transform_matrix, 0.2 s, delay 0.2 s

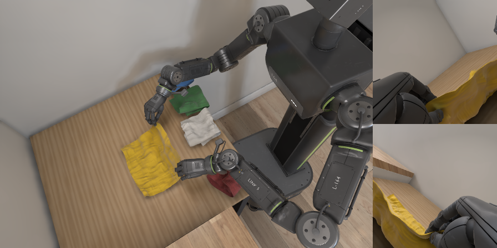R 562 -172 923, 32 37 -87, 81 36 46, 0, tips 11 44 100, 18 45 105, 2 46 105, -10 40 102, -24 41 92. L 534 50 921, 39 -29 -87, -87 19 -45, 0, tips 14 -40 101, 17 -48 105, 4 -47 104, -10 -44 103, -24 -46 92. Base. Camera 567 368 1802, -11 -48 -87, -92 38 -9
right matrix: -0.483 0.813 0.325 0.562 0.857 0.362 0.368 -0.172 0.182 0.456 -0.871 0.923; gripper: 0.000; thumb: 0.011 0.044 0.100; index: 0.018 0.045 0.105; middle: 0.002 0.046 0.105; ring: -0.010 0.040 0.102; little: -0.024 0.041 0.092
left matrix: -0.302 -0.872 0.386 0.534 -0.936 0.194 -0.295 0.050 0.182 -0.450 -0.874 0.921; gripper: 0.000; thumb: 0.014 -0.040 0.101; index: 0.017 -0.048 0.105; middle: 0.004 -0.047 0.104; ring: -0.010 -0.044 0.103; little: -0.024 -0.046 0.092
base: 0.000 0.000 0.000

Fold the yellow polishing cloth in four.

right matrix: -0.554 0.775 0.303 0.489 0.819 0.440 0.369 -0.179 0.153 0.453 -0.879 0.885; gripper: 0.001; thumb: 0.017 0.066 0.084; index: 0.016 0.026 0.095; middle: 0.004 0.035 0.099
left matrix: -0.345 -0.859 0.379 0.461 -0.925 0.243 -0.291 0.041 0.158 -0.451 -0.878 0.885; thumb: 0.014 -0.050 0.096; index: 0.017 -0.039 0.101; middle: 0.004 -0.044 0.103
